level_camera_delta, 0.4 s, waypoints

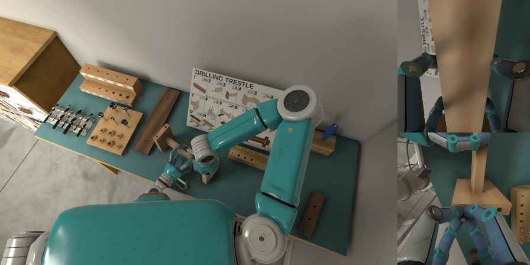R -27 863 259, 0 100 -1, 99 0 15, 6, tips 0 -10 123, 9 0 123, 0 9 123, -10 0 123. L -117 951 357, 60 0 80, 56 72 -42, 79, tips 0 48 123, 45 0 122, 0 -45 122, -48 0 122. Base. Camera 1025, -6 90 44, 100 7 0

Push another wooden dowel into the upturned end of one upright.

R499490499500500500541t500478500i524500500m500523500r478500500 L500500500500500500485t500460486i441492462m507560462r553495475 B500500500
